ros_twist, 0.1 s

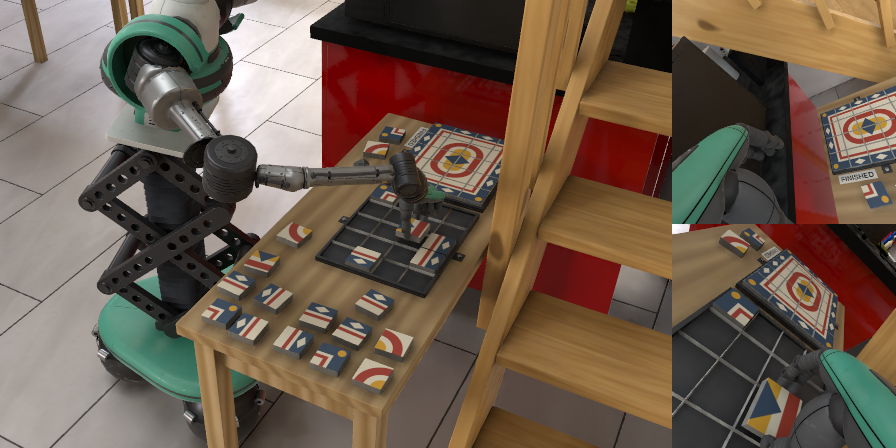R 587 -216 47, 1 0 -100, 33 94 0, 51, tips 15 13 124, 24 79 126, 6 79 126, -10 43 56, -22 42 51. L 479 275 382, 0 0 -100, -100 0 0, 96, tips 15 12 123, 21 -106 124, 4 -106 125, -13 -107 122, -28 -104 102. Camera 624 -1619 1081, -12 79 -60, 99 15 1

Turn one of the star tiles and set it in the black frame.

right_twist: {linear: {x: 0.001, y: -0.004, z: -0.039}, angular: {x: -0.04, y: 0.00, z: 0.00}}
right_gripper: {position: 0.035}
right_thumb: {thumb_x: 0.010, thumb_y: 0.011, thumb_z: 0.000}
right_index: {index_x: 0.000, index_y: 0.000, index_z: 0.000}
right_middle: {middle_x: 0.000, middle_y: 0.000, middle_z: 0.000}
right_ring: {ring_x: 0.000, ring_y: 0.000, ring_z: 0.000}
right_little: {little_x: 0.000, little_y: 0.000, little_z: 0.000}
left_twist: {linear: {x: 0.000, y: 0.000, z: 0.000}, angular: {x: 0.00, y: 0.00, z: 0.00}}
left_gripper: {position: 0.096}
left_thumb: {thumb_x: 0.000, thumb_y: 0.000, thumb_z: 0.000}
left_index: {index_x: 0.000, index_y: 0.000, index_z: 0.000}
left_middle: {middle_x: 0.000, middle_y: 0.000, middle_z: 0.000}
left_ring: {ring_x: 0.000, ring_y: 0.000, ring_z: 0.000}
left_little: {little_x: 0.000, little_y: 0.000, little_z: 0.000}
